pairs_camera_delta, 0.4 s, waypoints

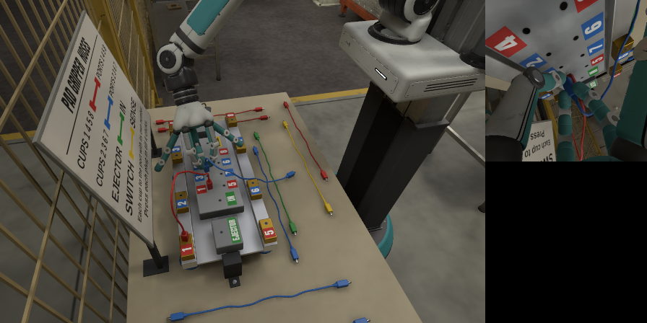R -97 1 735, 24 95 19, 30 12 -95, 15, tips 0 -14 147, 112 -36 130, 11 12 147, -11 12 147, -111 -36 130. Base. Camera 668, 1 -69 -73

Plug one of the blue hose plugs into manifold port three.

position x=+0 y=+8 z=+8 rotation rx=-1.0 ry=+0.2 rz=-0.2 grip=+7 thumb thumb_x=+0 thumb_y=+0 thumb_z=+0 index index_x=-1 index_y=+0 index_z=+1 middle middle_x=-36 middle_y=-5 middle_z=-20 ring ring_x=+36 ring_y=-5 ring_z=-20 little little_x=-1 little_y=-1 little_z=-1 | base forward=+0 left=+0 turn_left=+0.0
